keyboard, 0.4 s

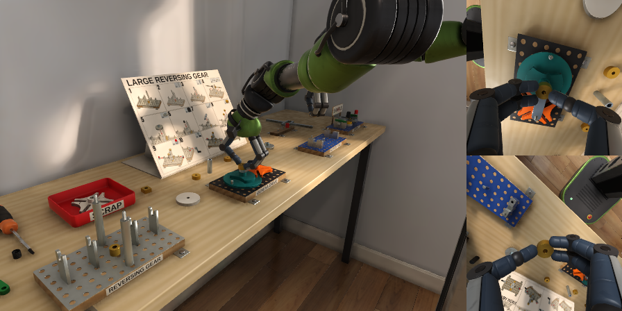R 260 224 979, 0 100 0, 12 0 -99, 16, tips 0 -18 129, 12 15 130, -12 16 131. L 33 317 768, 1 100 0, -87 1 50, 13, tips 0 14 126, 12 -16 131, -12 -15 130. Base. Camera 1177, 1 35 94, 100 -2 0

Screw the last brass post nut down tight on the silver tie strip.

R> x15 thumb 0 1 -1 middle 0 2 1 L> w1 q7 z3 thumb 0 5 0 index 0 -7 2 middle 0 -6 2
